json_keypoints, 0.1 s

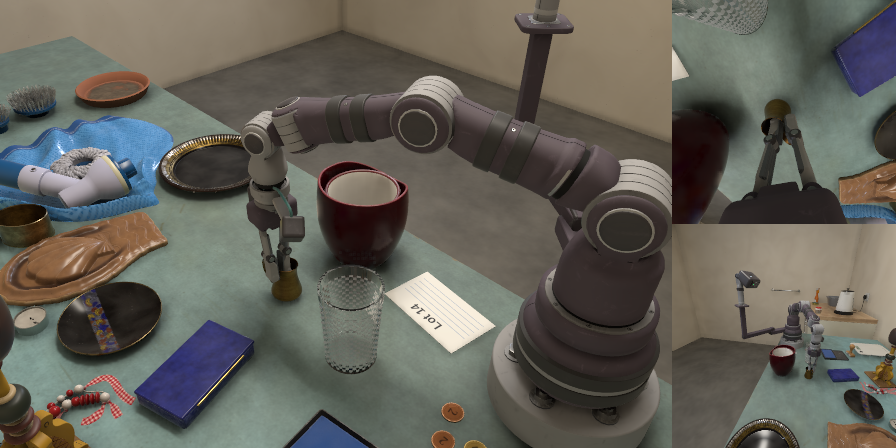R 334 -148 54, 0 0 -100, 78 63 0, 4. Camera 231 424 550, 4 -80 -60, -100 -4 -1
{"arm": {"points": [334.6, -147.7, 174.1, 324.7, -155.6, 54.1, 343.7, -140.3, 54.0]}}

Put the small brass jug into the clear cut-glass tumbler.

{"arm": {"points": [327.1, -140.0, 212.1, 318.9, -146.6, 92.1, 334.6, -133.7, 92.0]}}
